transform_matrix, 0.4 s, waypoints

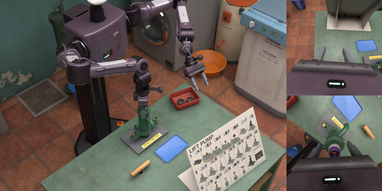R 432 -91 213, 0 0 -100, 67 -75 1, 84. L 553 236 210, 69 -19 -70, -27 -96 0, 57. Base. Camera 1274 -976 1547, -48 51 -71, 74 67 -3
right matrix: 0.746 0.666 0.003 0.432 0.666 -0.746 -0.005 -0.091 -0.001 0.006 -1.000 0.213; gripper: 0.084
left matrix: 0.677 -0.268 0.685 0.553 -0.187 -0.963 -0.192 0.236 0.712 0.002 -0.702 0.210; gripper: 0.057
base: 0.000 0.000 0.000

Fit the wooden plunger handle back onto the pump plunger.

right matrix: 0.752 0.659 -0.001 0.430 0.659 -0.752 0.002 -0.090 0.001 -0.002 -1.000 0.269
